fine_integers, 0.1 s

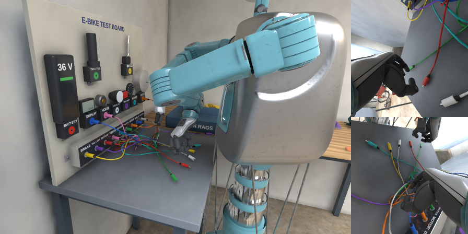R 407 -233 96, 18 -29 -94, -13 94 -31, 12, tips 17 28 106, 17 66 108, 6 43 74. L 268 10 60, -25 21 -95, -64 -77 0, 12, tips 17 -28 106, 18 -66 108, 6 -44 74. Base. Camera 254 706 429, 7 -95 -30, -100 -8 4
40694,-23253,9633,-2335,29415,-4553,1205,1739,2775,10646,1741,6610,10750,631,4349,7373,26767,1034,6047,-28107,10152,4688,1236,1721,-2756,10588,1759,-6633,10777,620,-4350,7378,0,0,0

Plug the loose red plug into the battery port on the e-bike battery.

40678,-23255,9602,-2337,29417,-4554,1252,1801,2784,10673,1740,6655,10745,630,4434,7315,25553,671,4647,-28938,8221,4832,1203,1718,-2764,10587,1782,-6615,10754,620,-4312,7392,23,2,0
